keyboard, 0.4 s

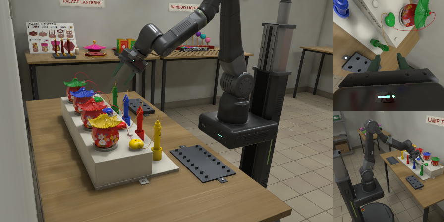R -179 291 1174, -56 81 14, -81 -58 10, 48. Base. Camera 460, 2 34 94, 100 -5 0

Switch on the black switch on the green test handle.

> d4 f17 s5 i3 e2 j14
